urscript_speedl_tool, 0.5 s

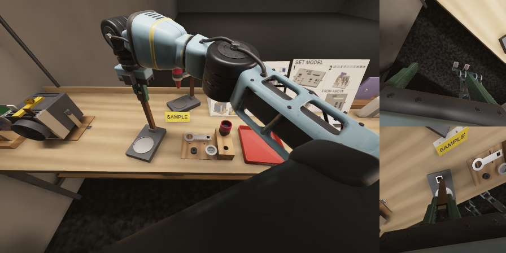R -184 298 417, 1 100 -1, 96 -1 -29, 19. L -552 202 34, 0 100 0, 92 0 38, 110. Base. Head -22 48. Camera 1345, 0 75 66, 100 0 0

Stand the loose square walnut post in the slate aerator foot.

speedl(in_tool([0.017, -0.024, 0.000, 0.00, -0.02, -0.02]), a=5) # right
rq_move(254) # right
speedl(in_tool([0.000, 0.000, 0.000, 0.00, 0.00, 0.00]), a=5) # left
rq_move(0) # left
set_base([0.000, 0.000, 0.000])
set_head([0.00, 0.00])
